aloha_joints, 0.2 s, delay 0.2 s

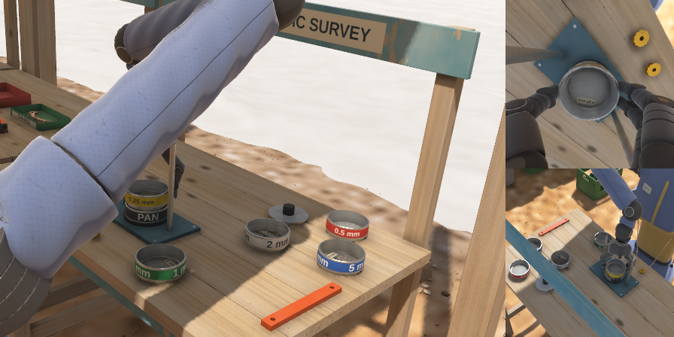R joints 125 5 -113 104 -63 29 58, 661 146 86, 0 0 -100, -65 76 0, 96, tips 0 -62 177, 15 56 178, -15 57 178. Torso joints 467. Base. Camera -196 -837 652, 74 58 -36, 64 -76 9
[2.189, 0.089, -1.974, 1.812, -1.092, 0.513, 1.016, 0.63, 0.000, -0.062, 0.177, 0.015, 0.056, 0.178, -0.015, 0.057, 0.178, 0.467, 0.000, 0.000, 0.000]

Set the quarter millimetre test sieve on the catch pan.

[2.177, 0.088, -1.977, 1.816, -1.089, 0.497, 1.020, 0.53, 0.000, -0.051, 0.177, 0.015, 0.045, 0.178, -0.015, 0.051, 0.178, 0.467, 0.000, 0.000, 0.000]
